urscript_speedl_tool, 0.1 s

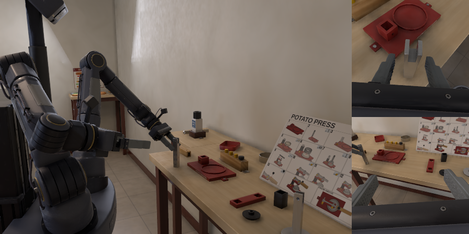R -123 225 798, 70 27 66, 69 -3 -72, 110. L -12 401 1330, 68 64 -36, -46 0 -89, 50. Base. Camera 500, 0 20 98, 100 2 0

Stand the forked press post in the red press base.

speedl(in_tool([0.000, 0.000, 0.000, 0.00, 0.00, 0.00]), a=5) # right
rq_move(0) # right
speedl(in_tool([-0.017, 0.003, 0.066, 0.00, 0.00, 0.00]), a=5) # left
rq_move(140) # left
set_base([0.000, 0.000, 0.00])
